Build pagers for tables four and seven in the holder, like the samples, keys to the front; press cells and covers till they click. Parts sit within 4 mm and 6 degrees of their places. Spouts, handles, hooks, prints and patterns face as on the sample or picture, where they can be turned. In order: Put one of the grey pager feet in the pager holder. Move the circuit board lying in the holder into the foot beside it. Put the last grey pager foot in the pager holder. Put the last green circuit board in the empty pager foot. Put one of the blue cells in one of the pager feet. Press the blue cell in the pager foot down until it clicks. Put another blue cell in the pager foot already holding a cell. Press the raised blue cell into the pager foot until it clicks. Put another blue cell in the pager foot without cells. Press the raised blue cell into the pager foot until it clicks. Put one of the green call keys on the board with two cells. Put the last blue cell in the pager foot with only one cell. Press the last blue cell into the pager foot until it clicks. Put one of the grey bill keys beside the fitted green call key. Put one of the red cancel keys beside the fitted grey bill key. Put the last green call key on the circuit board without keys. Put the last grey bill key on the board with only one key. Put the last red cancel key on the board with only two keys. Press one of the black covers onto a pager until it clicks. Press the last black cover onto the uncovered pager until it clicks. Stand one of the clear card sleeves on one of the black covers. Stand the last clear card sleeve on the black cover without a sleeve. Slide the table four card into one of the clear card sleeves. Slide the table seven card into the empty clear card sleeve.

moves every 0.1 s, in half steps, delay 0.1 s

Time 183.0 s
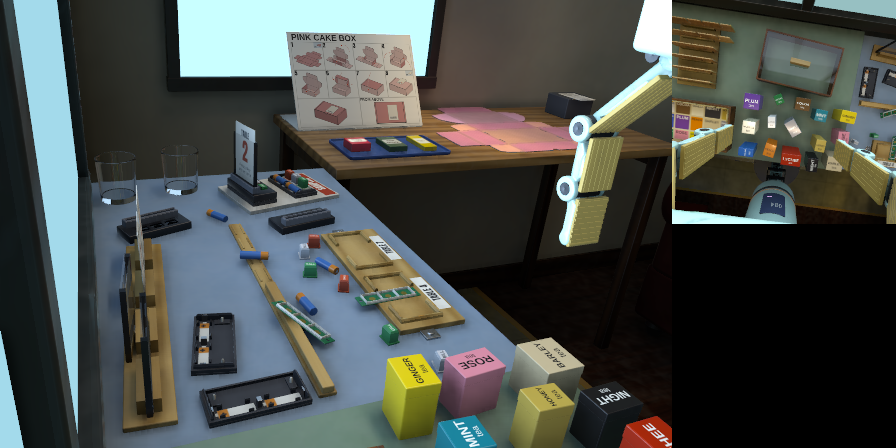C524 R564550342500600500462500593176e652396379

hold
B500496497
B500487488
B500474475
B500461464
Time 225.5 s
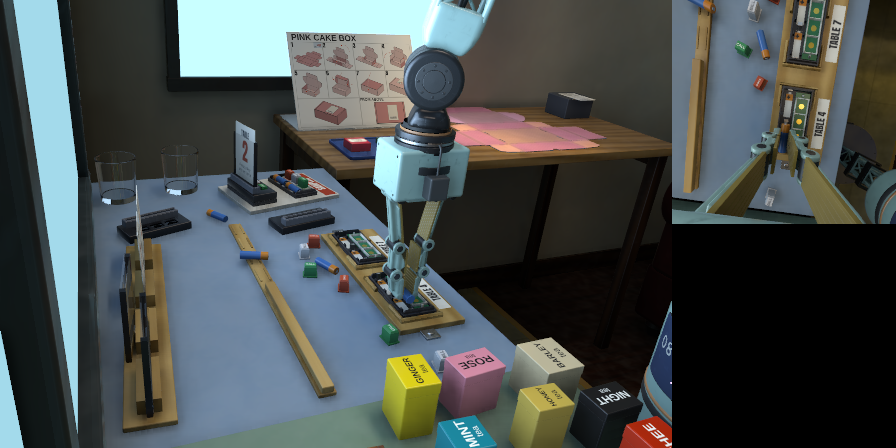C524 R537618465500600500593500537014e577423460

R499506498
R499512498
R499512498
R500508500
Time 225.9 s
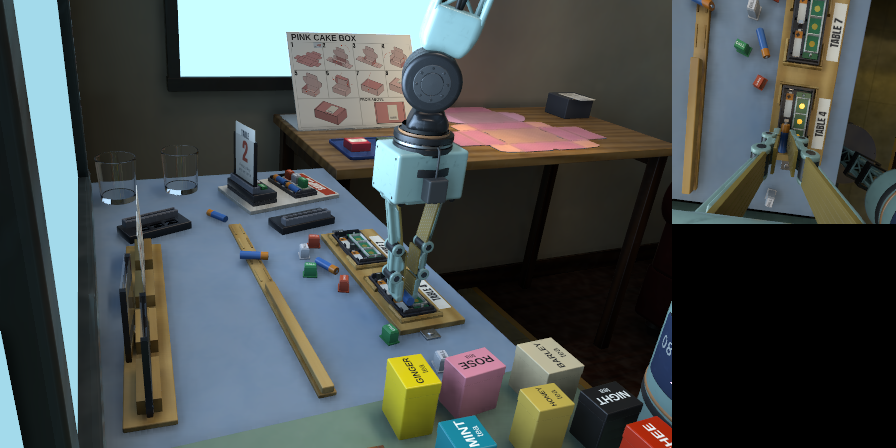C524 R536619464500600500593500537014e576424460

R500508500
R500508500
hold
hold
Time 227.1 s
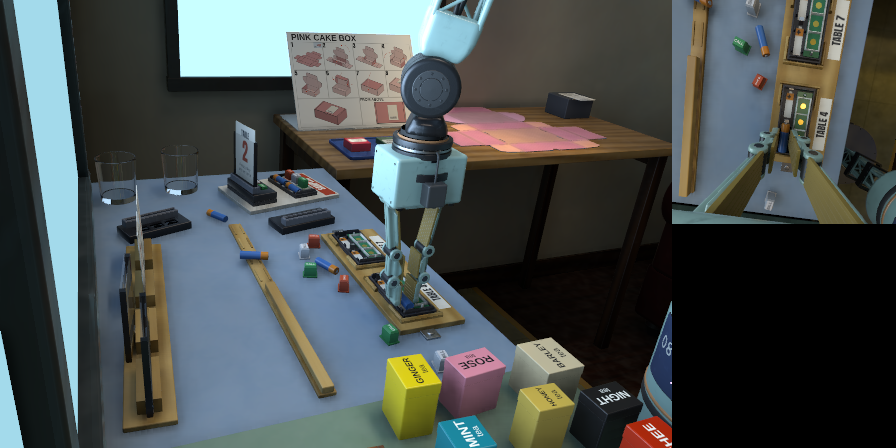C524 R536621464500600500593500537020e574425460

R500488500
hold
hold
hold
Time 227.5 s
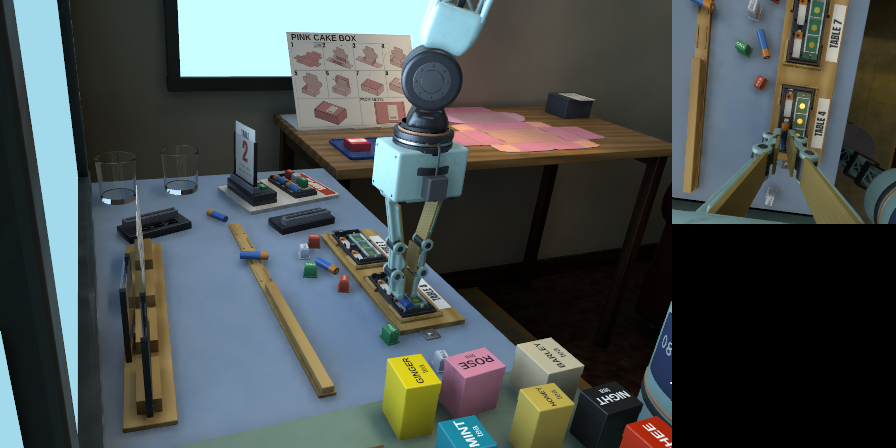C524 R536619464500600500593500537005e577423460

hold
R500502500
R500506500
R500510500
R500510500
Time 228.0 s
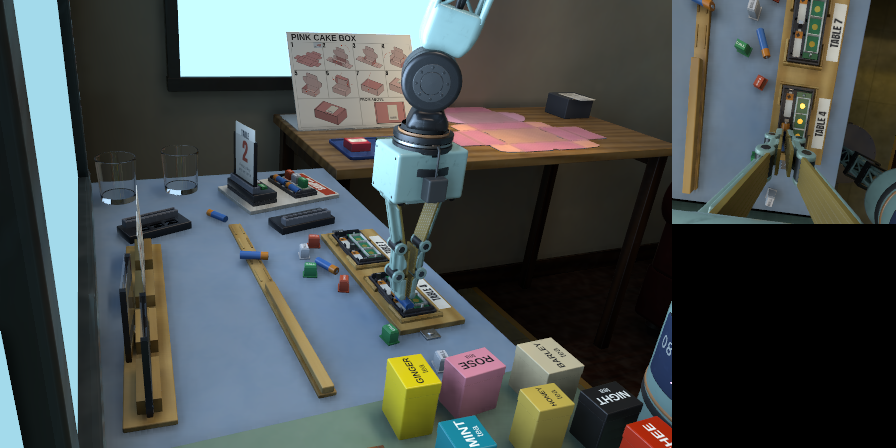C524 R536619464500600500593500537005e576424460

R500510500
R500512500500500500497
R500512500
R500512500
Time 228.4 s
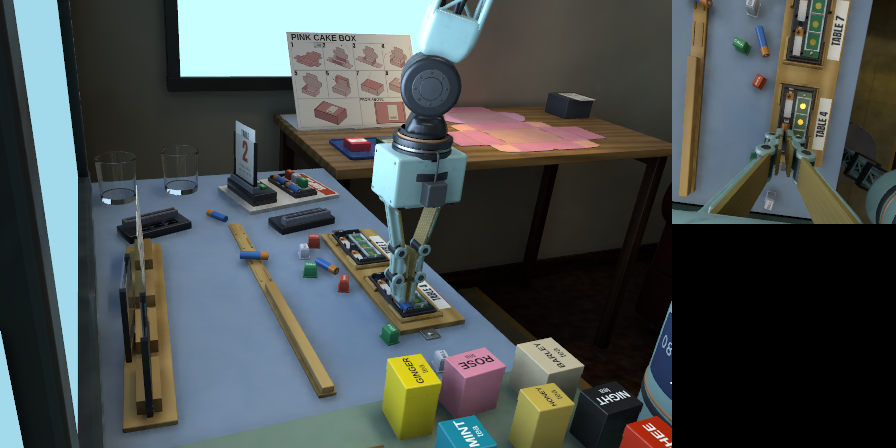C524 R536621464500600500593500537003e575425460

R500516500500500500507
hold
R500514500
hold
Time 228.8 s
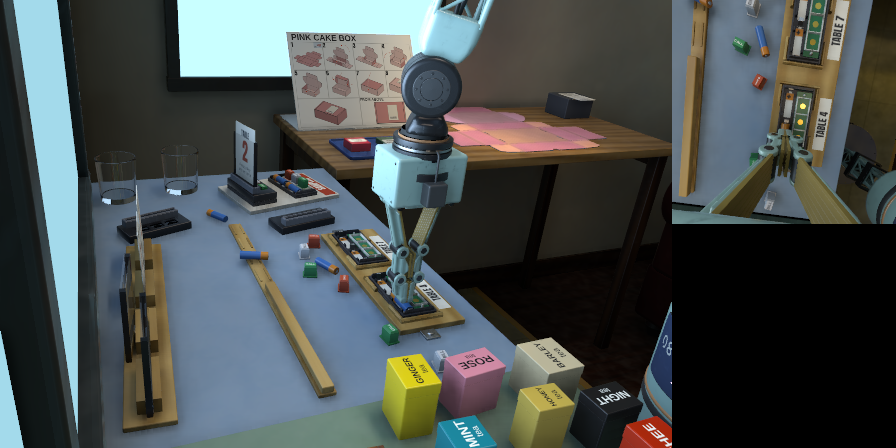C524 R536621464500600500593500537000e574425460

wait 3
R500506500
R498496501
R493482504500496500500
R483472510500490500529
R454478524500476500500
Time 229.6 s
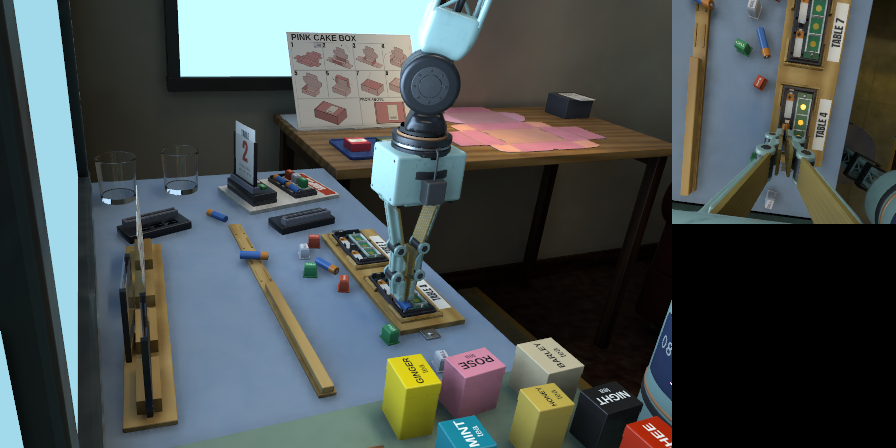C524 R536619465500600500592500538004e576424460

R425492542500460500500
R402502555500448500500
R392502561500442500500
R384504563501440502500
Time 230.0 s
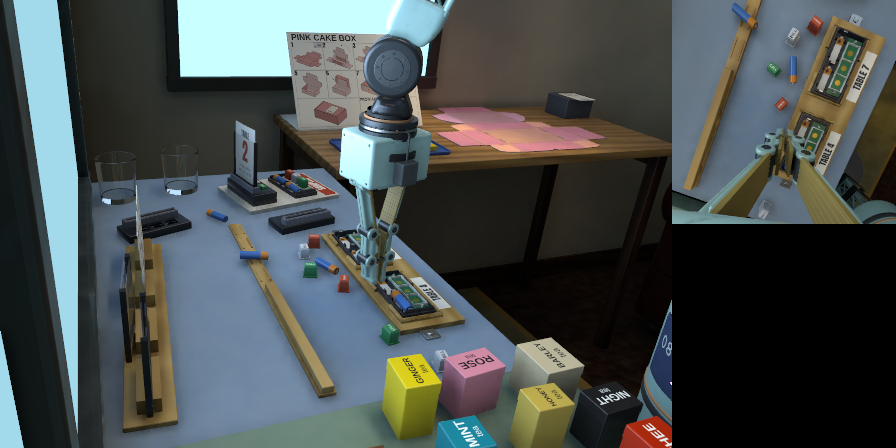C524 R521616473501600500578500562004e573427465

R383506566502440503500
R385504565502438503500
R385506565501440506500
R388508563501442506500
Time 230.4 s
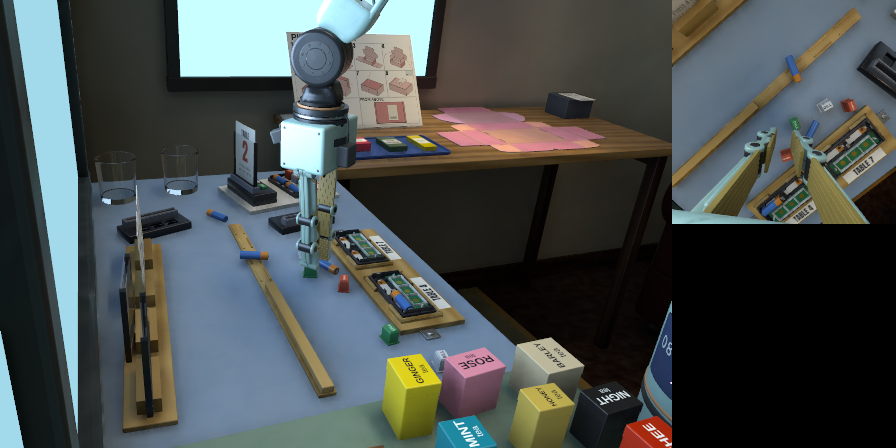C524 R496617487503600499541500591029e562438473

R395506559503444505500
R416506547503456505500
R442506532503470505500
R470504515501484506500
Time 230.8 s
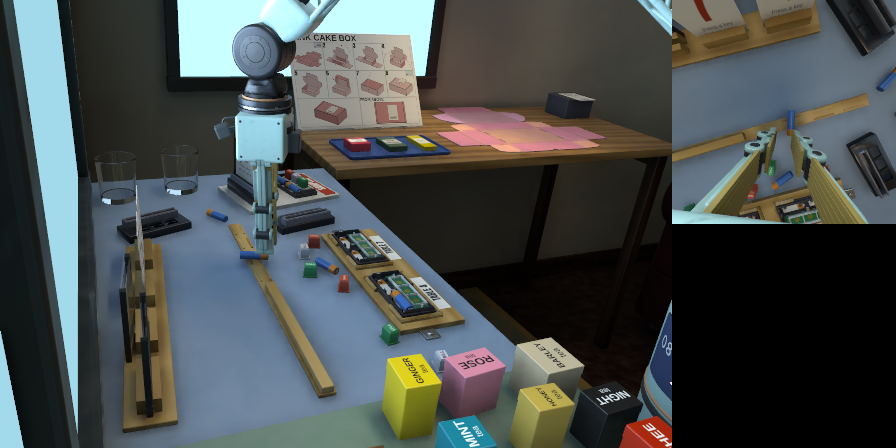C524 R474618499503600499502501600029e553450480

R489504504
R498500501503500505500
R500500500
hold
